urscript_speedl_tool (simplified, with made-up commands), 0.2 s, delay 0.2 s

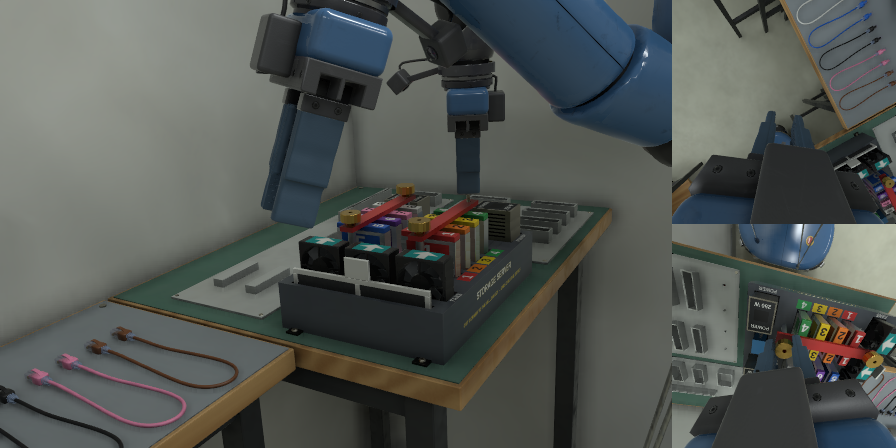R 159 211 853, 0 100 0, -17 0 -98, 24. L -39 114 439, -33 94 -10, -29 1 96, 25. Base. Camera 352, -2 29 96, 100 7 0

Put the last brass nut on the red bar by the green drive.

right: speedl(in_tool([0.000, 0.001, 0.004, 0.00, 0.00, 0.00]), a=5)
right: rq_move(203)
left: speedl(in_tool([0.000, 0.000, 0.000, 0.00, 0.00, 0.00]), a=5)
left: rq_move(188)
set_base([0.000, 0.000, 0.00])
